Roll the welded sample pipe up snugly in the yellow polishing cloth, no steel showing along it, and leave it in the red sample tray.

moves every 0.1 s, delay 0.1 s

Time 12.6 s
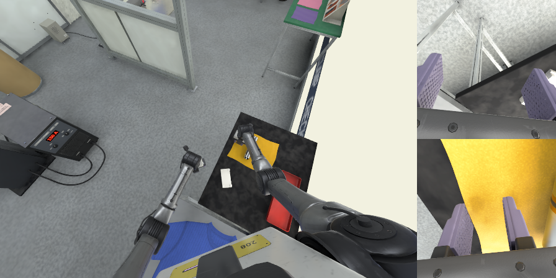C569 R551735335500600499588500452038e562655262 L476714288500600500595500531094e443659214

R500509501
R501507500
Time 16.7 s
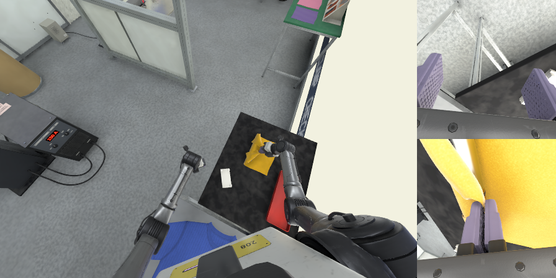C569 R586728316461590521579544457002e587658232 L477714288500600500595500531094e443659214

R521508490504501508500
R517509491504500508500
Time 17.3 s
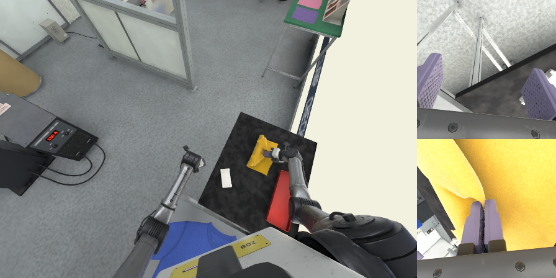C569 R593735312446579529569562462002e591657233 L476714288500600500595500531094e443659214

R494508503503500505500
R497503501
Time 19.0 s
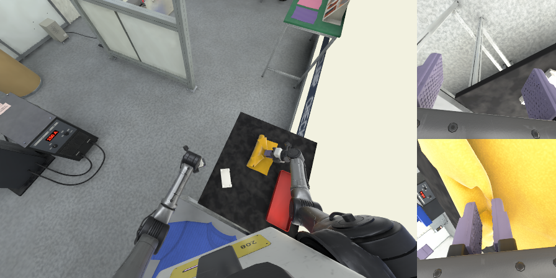C569 R594730312444577531565564458017e591657231 L477714288500600500595500531094e443659214

R492487505486513495536
R491489505486514495500
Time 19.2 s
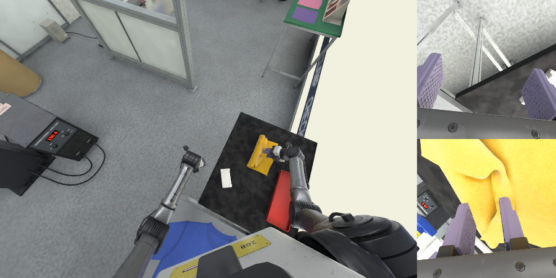C569 R592727313450582528562557446035e591657229 L476714288500600500595500531094e443659214

R490491505487514494500
R487494507488515494500
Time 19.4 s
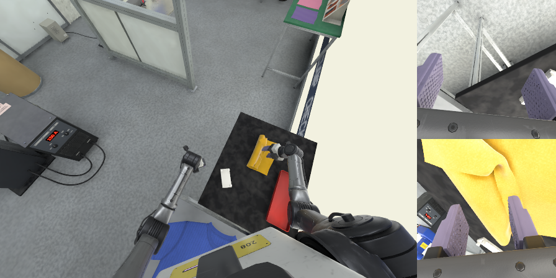C569 R591724314456586524558548435053e589658228 L477714288500600500595500531094e443659214

R484497508489516495500
R482500510490517495500
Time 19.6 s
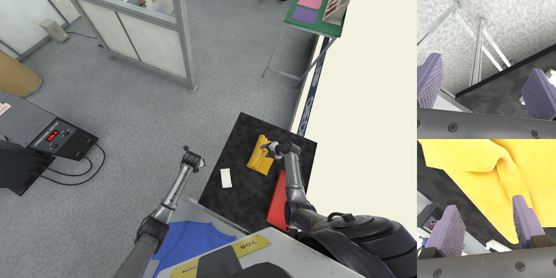C569 R588723315462590521553540425058e587658229 L477714288500600500595500531094e443659214

R482503509490517495500
R482504510490517495500
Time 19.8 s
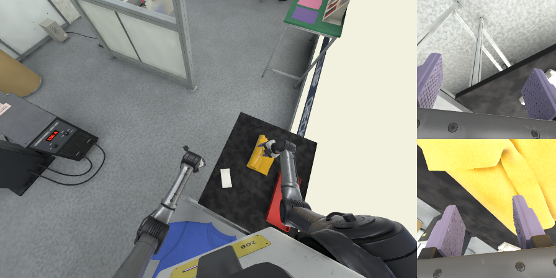C569 R585724317466592520546534418058e583659231 L477714288500600500595500531094e443659214

R482504510490517494500
R481504510490516494500
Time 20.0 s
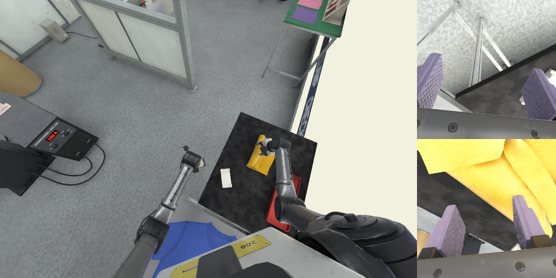C569 R581724319472594517537527411058e578660233 L477714288500600500595500531094e443659214

R482504509491515495500
R489502505494510497500
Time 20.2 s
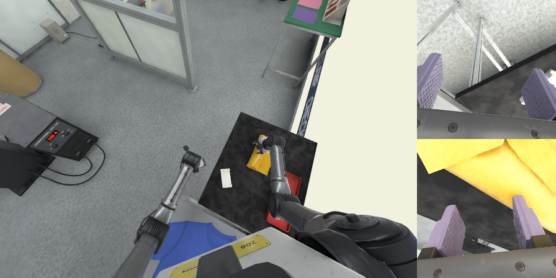C569 R576725321479597512524517405058e574661237 L476714288500600500595500531094e443659214

R496500502
hold
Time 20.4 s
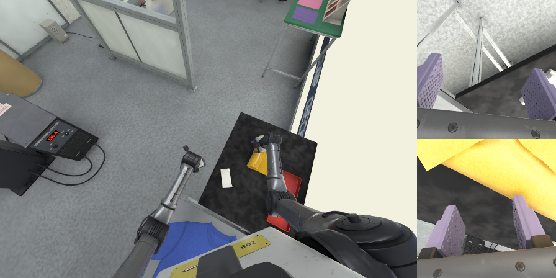C569 R574726322481598510519513403058e571661239 L476714288500600500595500531094e443659214

hold
R500503500
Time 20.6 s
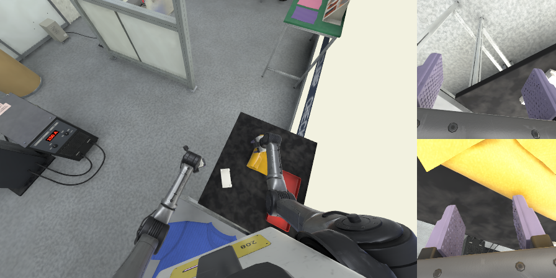C569 R575726322481598509519513403058e570661240 L477714288500600500595500531094e443659214

R501506499
R501507499
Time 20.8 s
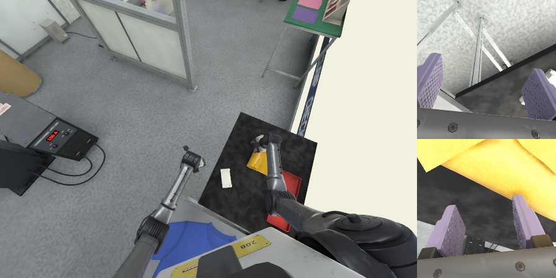C569 R575726322481598510519513403058e570661240 L477714288500600500595500531094e443659214

R502506499
R509505496
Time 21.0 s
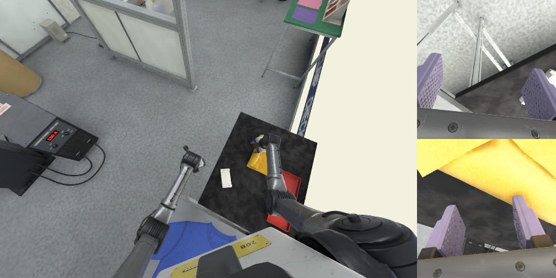C569 R575728322481598510519513403058e570661240 L477714288500600500595500531094e443659214

R518505491
R523506487
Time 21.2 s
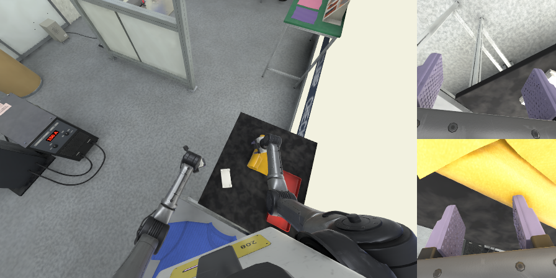C569 R577728321481598509519513403058e571661240 L476714288500600500595500531094e443659214

R522506486
R521506487
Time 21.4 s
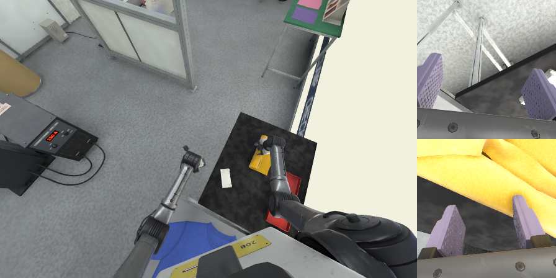C569 R582729319481598509519513403058e573660238 L477715288500600500595500531094e443659214

R522506487
R522506486
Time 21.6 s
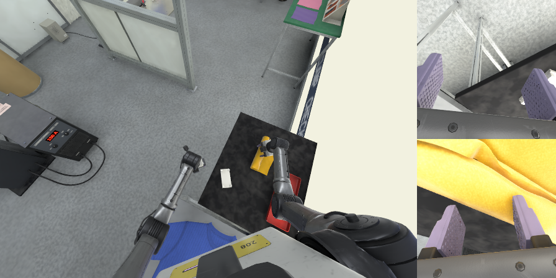C569 R586730316481598509519513403057e576660236 L477715288500600500595500531094e443659214

R523506486
R523507486
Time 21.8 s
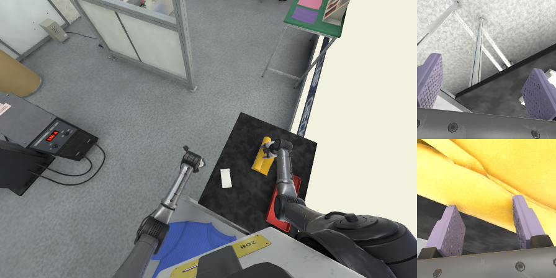C569 R590730314481598509519513403058e578660235 L477715288500600500595500531094e443659214

R523507485
R522507485
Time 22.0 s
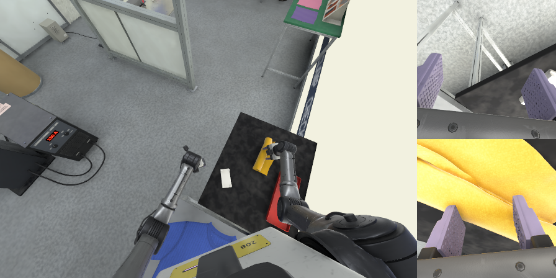C569 R596730311481598511519514403058e581660233 L477715288500600500595500531094e443659214

R522508485
R522507485
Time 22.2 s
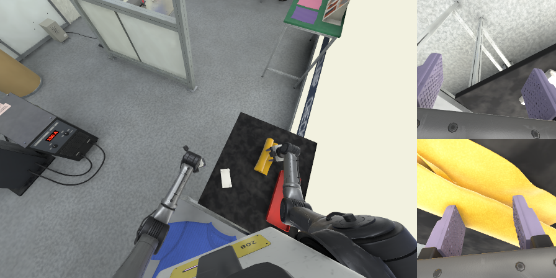C569 R601731309481598511519515403058e583659231 L477714288500600500595500531094e443659214

R521507485
R521507486
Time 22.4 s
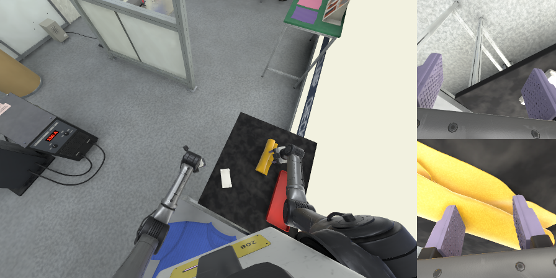C569 R605731306481598511519515403058e586659230 L477715288500600500595500531094e443659214

R520505487
R510494492
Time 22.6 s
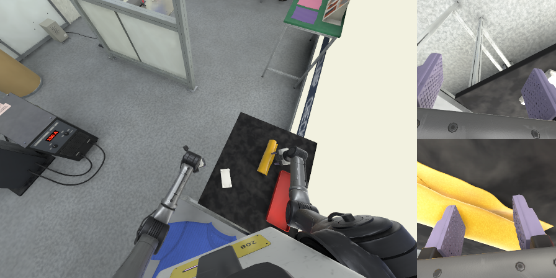C569 R610732303481598511519514403058e588658228 L477714288500600500595500531094e443659214

R497482500
R479480511
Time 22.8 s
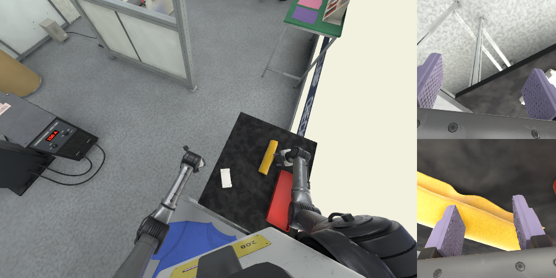C569 R611730302481598510519514403058e590658228 L477714288500600500595500531094e443659214

R465486519
R454493525
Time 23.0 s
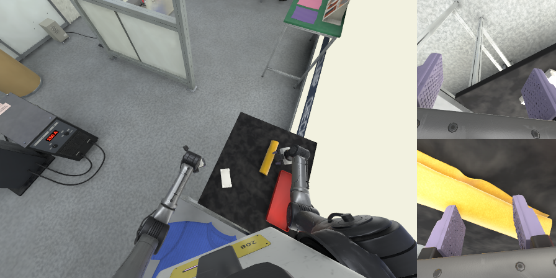C569 R606727305481598510519513403058e588658226 L477714288500600500595500531094e443659214

R455498525
R471500516
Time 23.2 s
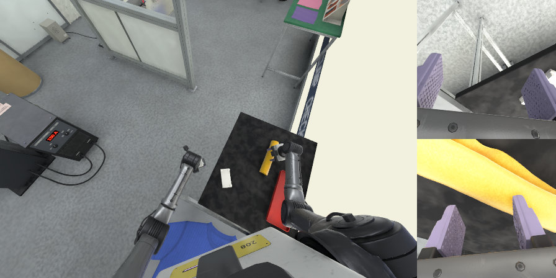C569 R597725310481598510519513403058e584659229 L476714288500600500595500531094e443659214

hold
hold
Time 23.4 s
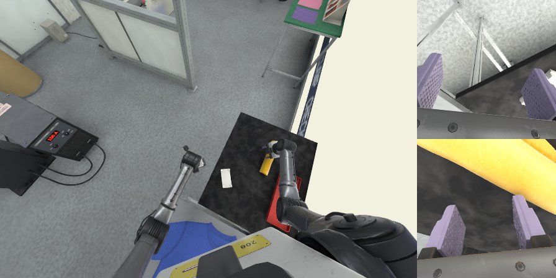C569 R592726313481598510519513403058e580660232 L476714288500600500595500531094e443659214

hold
R503503499
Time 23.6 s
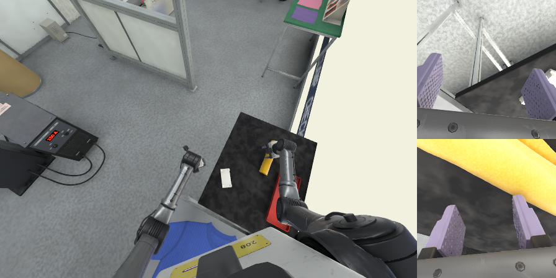C569 R592725313481598509519513403058e580660232 L477714288500600500595500531094e443659214

R506506497
R506507496
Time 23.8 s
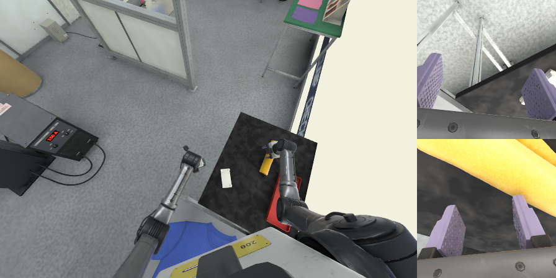C569 R593726313481598510519513403058e580660232 L476714288500600500595500531094e443659214

R504506497
R510505495
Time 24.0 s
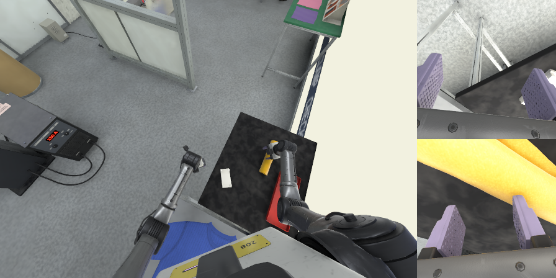C569 R594728312481598510519513403057e581660232 L477714288500600500595500531094e443659214

R520506489
R526507485
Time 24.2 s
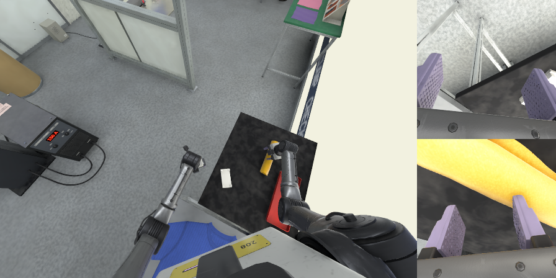C569 R596728311481598509519513403058e582660232 L476714288500600500595500531094e443659214

R526507484
R524507485
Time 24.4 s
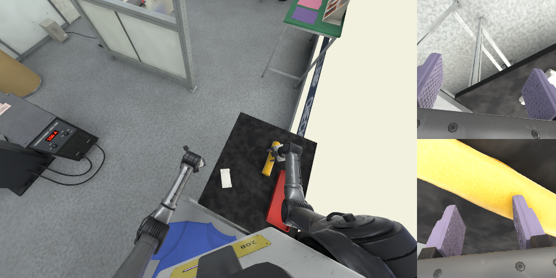C569 R602729308481598509519513403057e584659230 L477715288500600500595500531094e443659214

R524508485
R522507486
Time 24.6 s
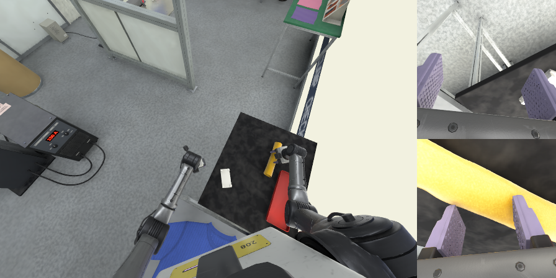C569 R607729305481598509519513403057e587658229 L477715288500600500595500531094e443659214

R519506488
R512505490
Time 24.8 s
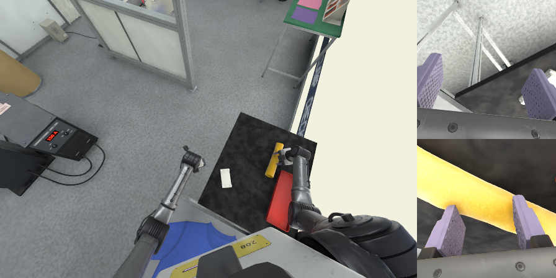C569 R612730303481598509519513403058e590658228 L477715288500600500595500531094e443659214

R508503493
R504496496500498499500
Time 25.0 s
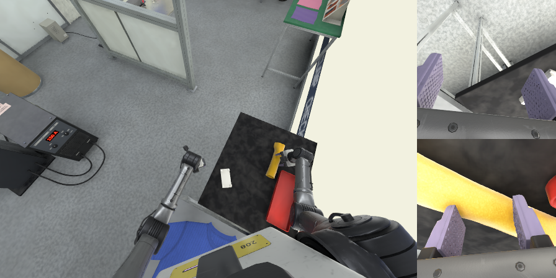C569 R615730301481598510519514403058e591657226 L477714288500600500595500531094e443659214

R502489497500495498500
R500486499500489497500
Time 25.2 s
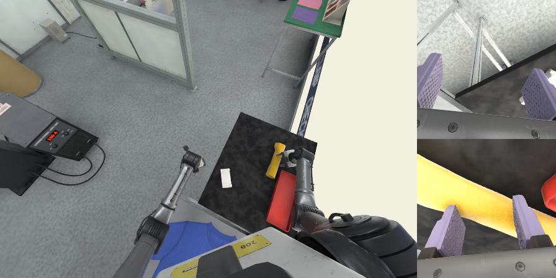C569 R615729300482598510520514403058e592657225 L477714288500600500595500531094e443659214

R499489500500484496524
R497493502500482495500
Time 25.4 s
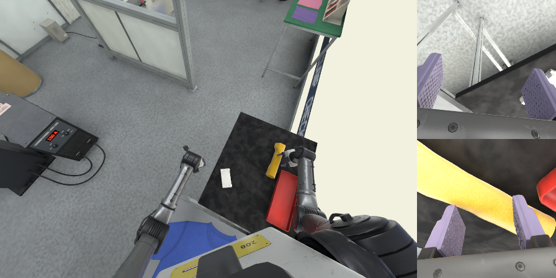C569 R615726300484598509530513405058e593656224 L477714288500600500595500531094e443659214

R496496502500481495500
R495498502500481495500
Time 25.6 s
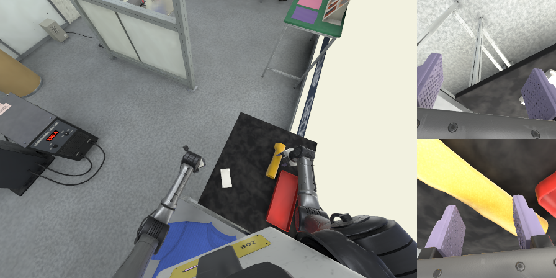C569 R614725300486599507542512410058e595656223 L477714288500600500595500531094e443659214

R495499503499481495500
R494500503499481496500
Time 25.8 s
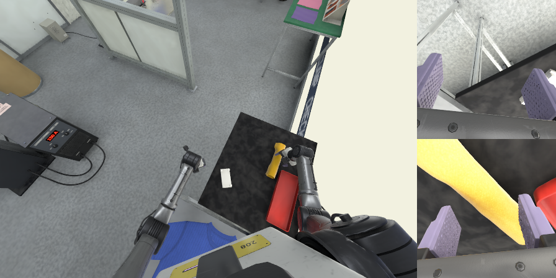C569 R614724301489599505555510417074e597655223 L477714288500600500595500531094e443659214

R494500504499480496500
R494500503500481496500
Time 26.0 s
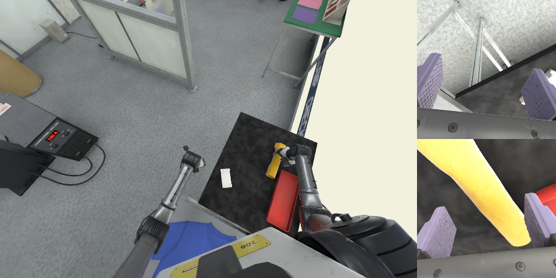C569 R613724301491600503563508423082e598654224 L476714288500600500595500531094e443659214

R494499504500481495500
R494499503499481495500
